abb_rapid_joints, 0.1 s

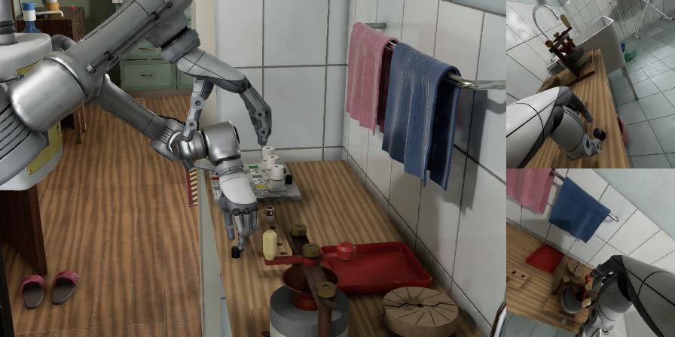R joints 68 82 -31 114 -99 92 -133, 536 -290 1168, 0 0 -100, 100 0 0, 104, tips 9 -10 133, 25 112 135, 7 113 135, -11 113 131. L joints 38 33 -52 121 43 -73 16, 531 9 823, 0 0 -100, -49 87 0, 21, tips 14 -25 134, 16 -77 135, 7 -47 80, -11 -44 71. Torso joints 688. Base. Camera 625 -1321 1492, -4 94 -35, 100 4 0
T_ROB_R: MoveAbsJ [68.4,81.6,-31.3,113.9,-98.7,91.8,-132.9], vmax, fine, tool0;
T_ROB_R: g_MoveTo 103.7;
T_ROB_R: Set_thumb [8.8,-10.0,133.1];
T_ROB_R: Set_index [24.9,112.2,134.9];
T_ROB_R: Set_middle [6.5,112.7,135.3];
T_ROB_R: Set_ring [-11.4,113.1,131.3];
T_ROB_L: MoveAbsJ [37.7,33.0,-51.9,121.5,43.3,-72.6,16.1], vmax, fine, tool0;
T_ROB_L: g_MoveTo 21.0;
T_ROB_L: Set_thumb [14.4,-24.7,133.6];
T_ROB_L: Set_index [16.3,-77.2,135.4];
T_ROB_L: Set_middle [6.9,-46.5,80.3];
T_ROB_L: Set_ring [-10.9,-43.6,70.8];
Set_torso [687.5];
Set_base [0.0,0.0,0.0];

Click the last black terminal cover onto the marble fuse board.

T_ROB_L: MoveAbsJ [37.3,33.0,-52.1,121.2,42.9,-72.0,15.8], vmax, fine, tool0;
T_ROB_L: g_MoveTo 19.3;
T_ROB_L: Set_thumb [14.4,-25.7,134.6];
T_ROB_L: Set_index [16.3,-74.2,135.4];
T_ROB_L: Set_middle [6.8,-46.7,80.6];
T_ROB_L: Set_ring [-11.0,-44.0,70.3];
Set_base [0.1,0.1,0.0];
